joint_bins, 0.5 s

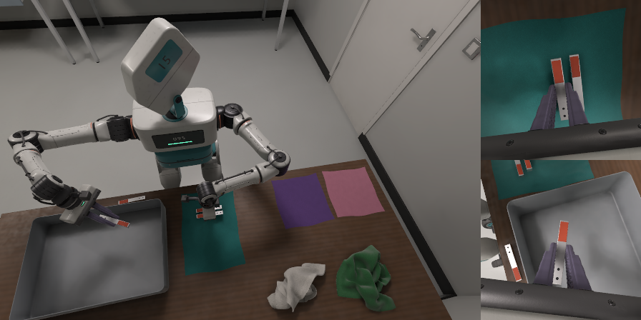R joints 133 78 -112 115 117 -82 -26, 407 -284 970, 19 38 -91, 90 -44 1, 18. L joints 94 28 -91 108 94 -90 -12, 405 79 834, 0 0 -100, -100 2 0, 18. Torso joints 247. Base. Camera 748 82 1888, -49 16 -86, 20 98 6

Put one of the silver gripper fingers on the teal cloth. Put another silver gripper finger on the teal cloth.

128 128 128 128 128 128 128 19 122 127 124 128 121 133 127 18 128 128 128 128
